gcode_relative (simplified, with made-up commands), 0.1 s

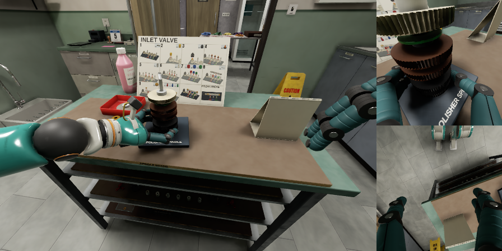R 370 -107 196, 0 0 -100, 0 100 0, 126, tips 0 -75 146, 12 74 147, -12 74 147. L 452 253 49, 89 -27 -38, -34 -93 -13, 69, tips 0 28 146, 12 -60 146, -12 -55 147. Base. Camera 184 41 305, 70 38 -60, 47 -88 0

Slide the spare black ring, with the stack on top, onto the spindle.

T2 G91 G1 X0.0 Y0.0 Z0.0 A0.0 B0.0 C0.0 S66.3
T2 M100 (thumb) 0.0 23.3 2.5
T2 M100 (middle) 0.0 -24.9 -0.4
